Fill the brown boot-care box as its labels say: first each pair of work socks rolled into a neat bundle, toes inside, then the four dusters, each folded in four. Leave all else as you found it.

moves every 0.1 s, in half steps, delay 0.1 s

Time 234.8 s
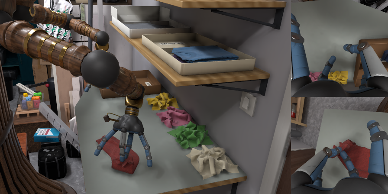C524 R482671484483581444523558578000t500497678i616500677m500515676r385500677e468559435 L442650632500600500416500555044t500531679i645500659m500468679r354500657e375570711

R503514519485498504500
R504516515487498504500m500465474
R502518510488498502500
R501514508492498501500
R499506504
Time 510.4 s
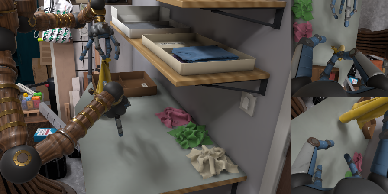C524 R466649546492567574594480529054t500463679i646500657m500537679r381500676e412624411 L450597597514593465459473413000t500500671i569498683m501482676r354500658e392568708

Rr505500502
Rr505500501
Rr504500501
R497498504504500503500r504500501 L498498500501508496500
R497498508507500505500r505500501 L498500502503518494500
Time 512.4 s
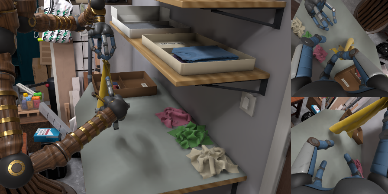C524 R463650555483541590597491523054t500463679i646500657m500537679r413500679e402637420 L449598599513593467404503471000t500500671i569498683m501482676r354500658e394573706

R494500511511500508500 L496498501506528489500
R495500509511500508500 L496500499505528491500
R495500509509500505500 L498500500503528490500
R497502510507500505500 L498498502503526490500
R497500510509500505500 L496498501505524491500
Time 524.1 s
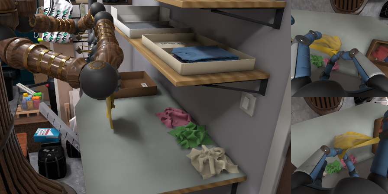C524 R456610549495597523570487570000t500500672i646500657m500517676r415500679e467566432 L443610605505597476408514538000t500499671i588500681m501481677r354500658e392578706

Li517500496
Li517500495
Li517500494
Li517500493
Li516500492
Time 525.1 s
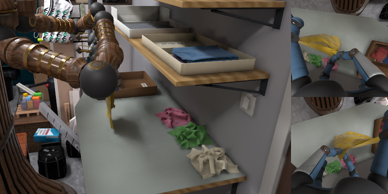C524 R456609549494597524570487571000t500500672i646499657m500517676r415500679e467566432 L443610605505597477406513533000t500499671i632501665m501481677r354500658e391578706

R498496498 L499496496497476506500
R498496498e502490502 L499498496499474506500
L499498496499472506500
L498496498499472508500i501500499
L498496498499472508500e504492501
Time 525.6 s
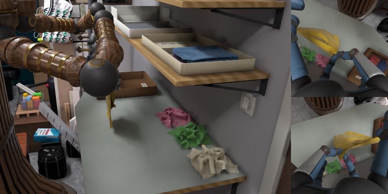C524 R456609549495597523570487570000t500500672i646500657m500517676r415500679e467565432 L444609604505597476401507509000t500499671i639500661m501481677r354500658e392577706

L499498496497470508500
L499498496497470508500
L501498496499468508500
L501498496499466508500
L499496496499466508500
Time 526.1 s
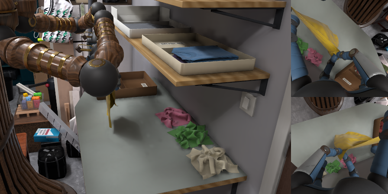C524 R456609549495597523570487570000t500500672i646500657m500517676r415500679e467565432 L444609603505597476402499479000t500499671i638500661m501481677r354500658e393576706

L499496496497466508500i502500499e500490502
L499496496497466508500
L499498496499466508500
L499498496499466508500
L501496496497468508500
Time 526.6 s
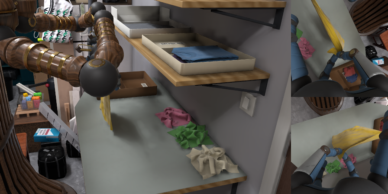C524 R456609549495597523570487570000t500500672i646500657m500517676r415500679e467565432 L444609603505597475415491447000t500499670i640500660m501481677r354500658e393573706

L501496496497468508500
L499498496499468508500
L499498496499470508500
L499496496497472506500
L499496496497474506500
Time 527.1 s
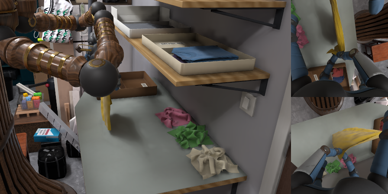C524 R456609549495597523570487570000t500500672i646500657m500517676r415500679e467565432 L445608602505597475436484425000t500499670i640500660m501481677r354500658e394572706

L499498496499476506500
L499498496499476506500e502490502
L498498498499476506500
L498498498499478506500
L499498496497480506500
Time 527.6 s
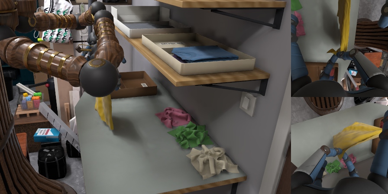C524 R456609549495597523570487570000t500500672i646500657m500517676r415500679e467565432 L445608601505597475458479412000t500499670i640500660m501481677r354500658e394570707

L498498498497488504500
L498498500500496500500
hold
hold
hold
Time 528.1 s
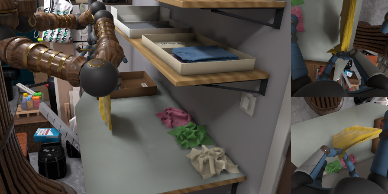C524 R456609549495597523570487570000t500500672i646500657m500517676r415500679e467565432 L445608601506597474465478409000t500499670i640500660m501481677r354500658e394569707

hold
hold
hold
hold
hold
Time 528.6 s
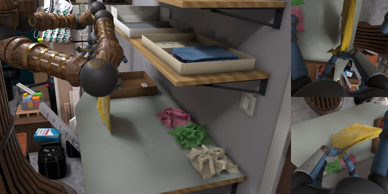C524 R456609549495597523570487570000t500500672i646500657m500517676r415500679e467565432 L445608601506597474465478409000t500499670i640500660m501481677r354500658e394569707

hold
hold
hold
hold
hold
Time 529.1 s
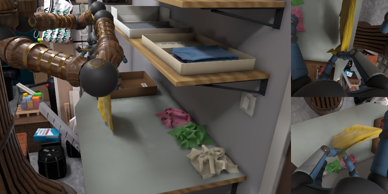C524 R456609549495597523570487570000t500500672i646500657m500517676r415500679e467565432 L445608601506597474465478409000t500499670i640500660m501481677r354500658e394570707

hold
hold
hold
hold
hold
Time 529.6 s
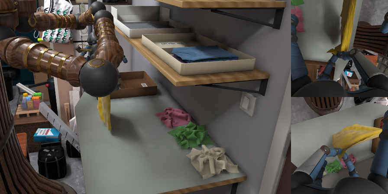C524 R456609549495597523570487570000t500500672i646500657m500517676r415500679e467565432 L445608601506597474465478409000t500499670i640500660m501481677r354500658e394570707

hold
hold
hold
hold
hold
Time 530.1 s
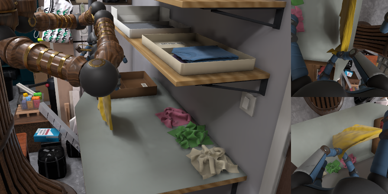C524 R456609549495597523570487570000t500500672i646500657m500517676r415500679e467565432 L445608601506597474465478409000t500499670i640500660m501481677r354500658e394570707

hold
hold
hold
hold
hold
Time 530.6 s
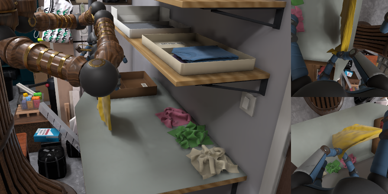C524 R456609549495597523570487570000t500500672i646500657m500517676r415500679e467565432 L445608601506597474465478409000t500499670i640500660m501481677r354500658e394570707

R508500501501502492500 L508498499503498492500
R518500505504502484500 L520500503504498486500
R519498505505502482500 L522500503505498482500
R522498503503502482500 L522502503505498481500
R522498503503502482500 L523502506507498481500
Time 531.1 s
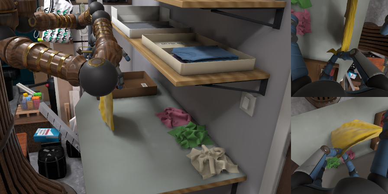C524 R460609550505597526569478569000t500500672i646500657m500517676r415500679e467564432 L450608602516596477464484408000t500499670i640500660m501481677r354500658e394569707

R521500505505502481500 L523504506507496483500
R523500506505502481500 L524506504505496481500
R526502504503502480500 L524508502505498481500
R529512506503502480500e500498500 L526518504507498483500e500506500
R529520506500502484500 L526528504506498487500
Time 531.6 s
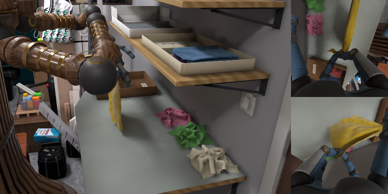C524 R468609552523593528565464567000t500500672i646500657m500517676r415500679e467563431 L458610603533593483465496407000t500499670i640500660m501481677r354500658e394570707

R516524502 L516532502505498493500
R500528500498502502500 L504532501502500500500
R484532496494500511500 L488534496500500510500
R473534494493498517500 L475534494500500516500
R467534493493498519500 L469534493499502520500e505508497
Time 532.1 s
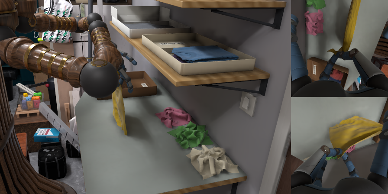C524 R470618552523594525565466568000t500500672i646500657m500517676r415500679e468566432 L460620604532594486466498406000t500499670i640500660m501481677r354500658e394574706

R465534493493498519500 L467536493499502520500
R467532493493498517500 L467536491499502520500
R467532491493500517500 L467534491499502518500
R467532491491500517500 L467532493499502518500
R469530493492498515500e504512511 L467532493499500518500
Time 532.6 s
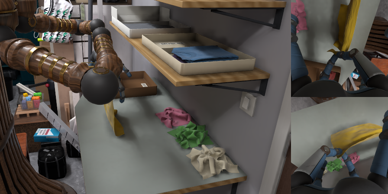C524 R460628550506598519569482570000t500500672i646500657m500517676r415500679e467571434 L450630602514598485465491407000t500499670i640500660m501481677r354500658e395578705

R468530495494498515500e502512510 L467530491501500518500
R469528493494498515500 L467530491502502516500
R469528491494498515500 L469530491500502516500
R469528493494500515500 L469528493500502516500e505512493
R471528494494500513500 L471528494500502514500e505510495
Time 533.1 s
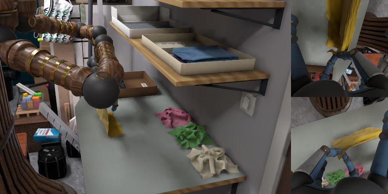C524 R451636548491599513569497572000t500500672i646500657m500517676r415500679e468576436 L441639600498599484466485407000t500499670i640500660m501481677r354500658e396583703

R473526494496498512500 L473528494500500514500
R473524494496498512500 L473526492500500514500
R475524494494500511500 L475524492500502512500
R475524494495500509500 L475524494499502510500
R477522494497498510500 L477522494499500510500
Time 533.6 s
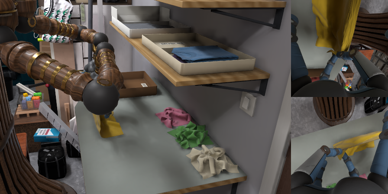C524 R444644547480598508569509572000t500500672i646500657m500517676r415500679e467582438 L434647598485598484467480408000t500499670i640500660m501481677r354500658e397587701

R477522494497498510500 L477522494500500510500
R479522495497500510500 L477522494500500510500
R479520495497500510500 L477522494500502510500
R481518495497500508500 L481518495499502510500
R486510498 L488510496499500506500
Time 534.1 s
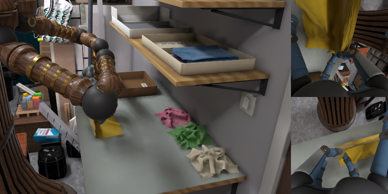C524 R438650545471595504567517572000t500500672i646500657m500517676r415500679e466587439 L427654597475596484468477408000t500499670i640500660m501481677r354500658e396591700

hold
hold
hold
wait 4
R512502502 L508502501500500498500
R528504504501500496500e505488505 L520504503503500496500
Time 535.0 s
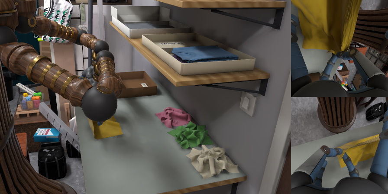C524 R437651545470595504567518572000t500500672i646500657m499517676r415500679e466588439 L427655596474595484469476408000t500499670i640500660m501481677r354500658e396593699

R533504507 L526506504503500496500
R533506507501500496500 L526508504503500494500
R533508507499500494500 L524508504501500494500
R535510507499500492500 L524508504501500494500
R537512508501500492500 L527512506503500492500e511494496
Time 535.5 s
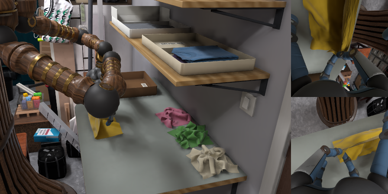C524 R447653547474596503567516572000t500500672i646500657m499517676r415500679e467586441 L434657598478596485468479408000t500499670i640500660m501481677r354500658e398592698

R535514507501500494500 L527516506503500492500e511494496
R537518508501500492500 L528516504503500492500
R537522508501500490500 L528518504503498490500
R535526507501500490500 L528522504503498490500
R533530507500502488500 L526526504503500490500
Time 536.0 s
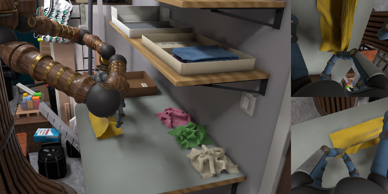C524 R458659550480598504568511572000t500500672i646500657m499517676r415500679e468586443 L443662600485598488467484407000t500499670i640500660m501481677r354500658e400592697

R529534506500502488500 L522526503503500490500
R525536506501500490500e501508508 L518526503503500490500
R519534505502500488500e501506506 L516526502503500490500
R516530504502500488500e501506508 L512526502503500490500
R512530504501500490500 L508524501503500490500
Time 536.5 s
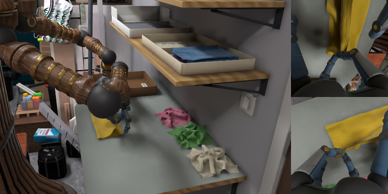C524 R466669552490599504569504572000t500500672i646500657m499517676r415500679e469589445 L449670601493599492466490407000t500499670i640500660m501481677r354500658e401594696

R512532502501500490500 L506524501503500490500
R508532501501500490500 L506524501503500490500
R506528501500500490500 L504522499503500490500e500504498
R502516500 L500512498
hold
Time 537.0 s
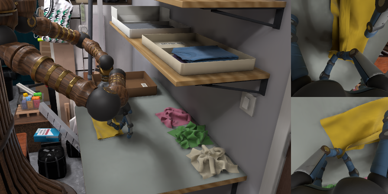C524 R470677553498600504569498572000t500500672i646500657m499517676r415500679e468592446 L451677601501600495465495406000t500499670i640500660m501481677r354500658e400597695

R498498500
hold
hold
L498500500
L498500502
L498502502
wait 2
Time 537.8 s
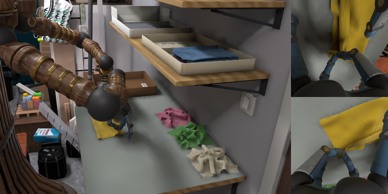C524 R470677553499600505569498572000t500500672i646500657m499517676r415500679e468592446 L451677601501600495465495406000t500499670i640500660m501481677r354500658e400597695

hold
Rt500506495m501492497r494500500 Lt500495496i501500499m499509497
R498502500t500472508m501507503r445500484 L500502500t500530509i502500500m499495502
R500504500t500464508m501514504r441500480 L502506500t500541509m499487502
R500504498t500459506m500522503r456500482 L504506501t500547508m499479502
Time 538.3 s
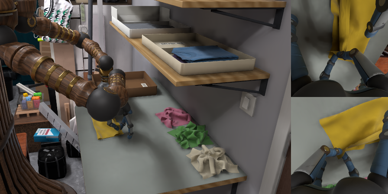C524 R470678553499600505569498572000t500497672i646500657m500517677r402500679e468592446 L452678601501600495465495406001t500502671i642500660m501482677r354500658e399597695

R500502498t500480501m500517501r482500488 L504504503t500519502i503500498m500484501
R500500500t500495500m500509500r493500495 Lt500502499m500492500
Rt500503500 Lt500493499
hold
Lt500498500
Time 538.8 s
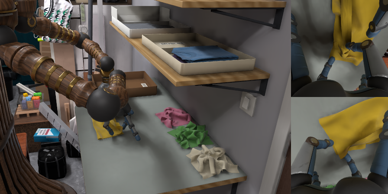C524 R470678553499600505569498572056t500462679i646500657m500537679r354500658e468593447 L453679602501600495465495406056t500539679i646500657m500463679r354500658e399597695

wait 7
L498498498
hold
hold
hold
R518498505 L502476502
R535494509 L505454505
R536484501 L506452511505510497500
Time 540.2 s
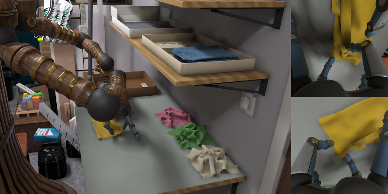C524 R472678553499600505569498572055t500463679i646500657m500537679r355500659e468593447 L453677602501600495465495406054t500537679i646500657m500463679r354500658e400597695

R528472486 L506462517507520491500e513458510
R523462469498500498500e501468478 L509464524508524489500e506454515
R521458455e497464467 L508464529510526489500e499454518
R518468448499502496500e488474458 L507470531510528489500e495456518
R513480443499504494500e483482453 L508478527510530489500e494462515
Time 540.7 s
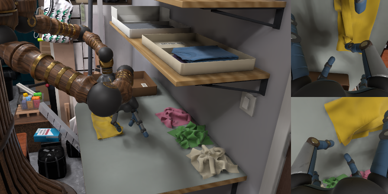C524 R480671548500600504569498572055t500463679i646500657m500537679r355500659e468586443 L456665608508600500449504414054t500537679i646500657m500463679r354500658e401585699

R509486441499504492500e477484450 L511484524507530491500e496464514
R511488439499504492500e475486450 L509488522507530495500
R511490439499506492500e473486449 L508490517507530495500
R511492439499504492500 L506492515507530497500
R511494441499504494500 L506492513507528497500
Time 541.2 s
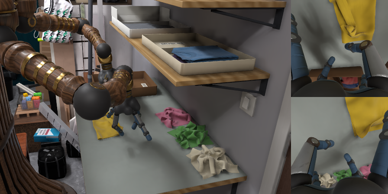C524 R484667531507600503572493569055t500463679i646500657m500537679r355500659e461581428 L459661615517599503427515433054t500537679i646500657m500463679r354500658e399575703

R510496445499504494500 L506494511505524497500
R508496447501502494500 L505496509505522497500
R507496451501502494500e471488463 L503498505505520497500
R504498470 L502498502502512498500
R499500492
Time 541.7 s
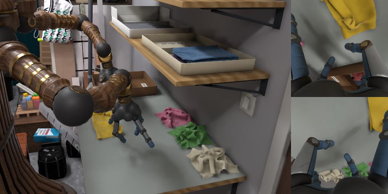C524 R488666516513599503573488567055t500463679i646500657m500537679r355500659e452578414 L461660618520598504414520454054t500537679i646500657m500463679r354500658e398570705

hold
hold
R498498500
hold
R498496500
hold
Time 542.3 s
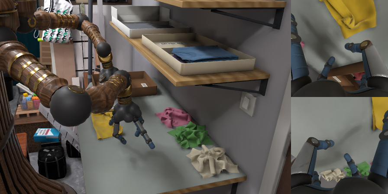C524 R488666515514599503573488567055t500463679i646500657m500537679r355500659e451578414 L461660618520598504413520455054t500537679i646500657m500463679r354500658e398569705

hold
hold
R488498514498494502500 L494498489497494504500
R475498529495486503500 L487498478495486509500
R471500534495482505500 L488500474492482513500e520512487
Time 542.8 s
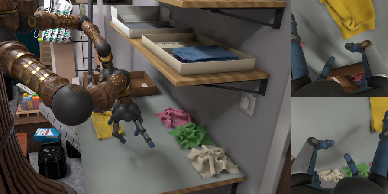C524 R486665517512599503571489570055t500463679i646500657m500537679r355500659e452578415 L460660616518598503414517452054t500537679i646500657m500463679r354500658e399570704

R471502534495482507500 L488502472490480513500
R470502536493480507500 L486504470490480513500
R470502540493478507500 L487504468490478515500
R472504540493478507500 L489504466487476516500
R472508540493478507500e536496554 L489508464487476516500
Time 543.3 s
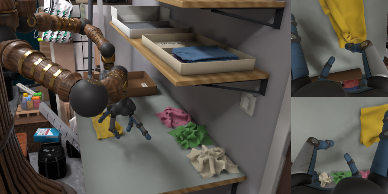C524 R478666527506600498556498583055t500463679i646500657m500537679r355500659e461577425 L457661607505600496425501434054t500537679i646500657m500463679r354500658e403576701

R472508538495476509500 L490508462487476516500
R474508537495476509500 L492510462487476516500
R479510535495476507500 L493512463488476514500e508530485
R481512534493478507500 L495514465488478512500e506530485
R483514530495480505500 L497516469490478511500
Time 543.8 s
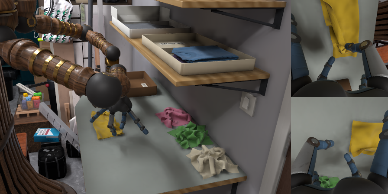C524 R472669538499600493536507593055t500463679i646500657m500537679r355500659e469577440 L454664597492598484444482419054t500537679i646500657m500463679r354500658e405585697

R486516526497484506500 L498520471493478509500
R489524521498486502500 L496532471493480505500
R489530519500488500500 L498540473496482501500
R492520511 L498526486498488500500
L497508493
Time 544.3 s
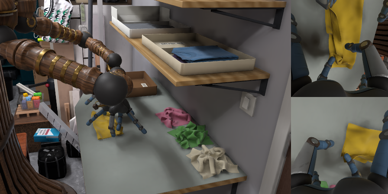C524 R468676544497599490522511597055t500463679i646500657m500537679r355500659e473580450 L454673589489596476462474412054t500537679i646500657m500463679r354500658e405596693

R498498498
hold
L498500500
R502504502 L498508500
R505510505 L498518500
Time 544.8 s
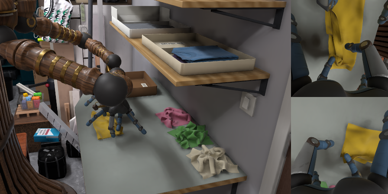C524 R469676544498599490522510597055t500463679i646500657m500537679r355500659e473581450 L454673589490596476462474411054t500537679i646500657m500463679r354500658e404597693

R505514505 L500518500
R505514505e502504510 L500516500
R503512505e502502510 L500514500
R504510503 L498512500
R502506500
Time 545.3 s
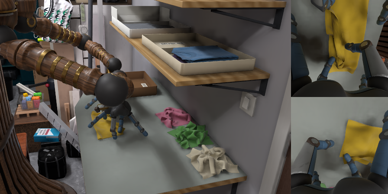C524 R470680546497599490522510597055t500463679i646500657m500537679r355500659e473582452 L454678589490596476462474411054t500537679i646500657m500463679r354500658e403599692

R498502500m499500500 L498500500
Rm499501500 L499498508
Rm499501500 L498498516e497490508
Rm499502500 L497498520
L496498524
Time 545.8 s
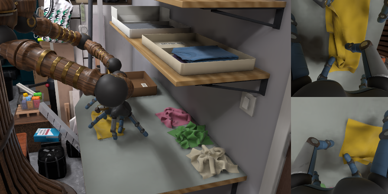C524 R471680546498600490522510597053t500463679i646500657m501535678r355500659e473583452 L454679591490597476462474411054t500537679i646500657m500463679r354500658e402599693

Rm498502501 L496500524
Rm498502501 L498500526
L500500526
L500498524
Rm499502502 L501498520
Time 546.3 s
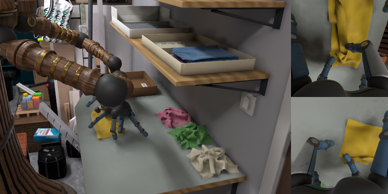C524 R470680546498599490522510597054t500463679i646500657m500536678r355500659e473583452 L454679599490596476462474411054t500537679i646500657m500464679r354500658e397597696

L500498516
Rm498503502 L499500510
hold
hold
hold
Rm498504501
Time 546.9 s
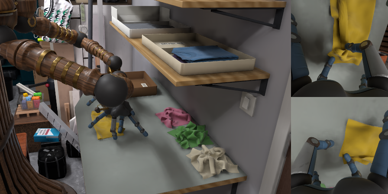C524 R470680546498599490522510597054t500463679i646500657m500536679r355500659e473583452 L454679602490596476462474411054t500537679i646500657m500464679r354500658e395597698

hold
hold
hold
Rm498504502
hold
hold
Rm498505502
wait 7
L501498506
Rm498506502 L502500516
L501500522
L503500523e495490507
L505500523
